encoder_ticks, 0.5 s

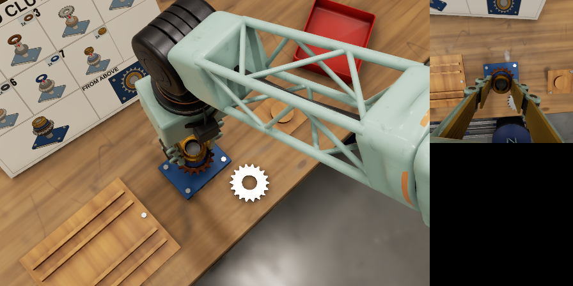R joints -3 52 71 0 57 -164, 990 57 120, 0 0 -100, -21 -98 0, 49. Torso joints 167. Camera 753 228 930, 25 -24 -94, -68 -74 1
2009,2643,2853,2047,2694,176,49,167

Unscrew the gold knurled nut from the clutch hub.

2009,2643,2853,2047,2694,262,64,167
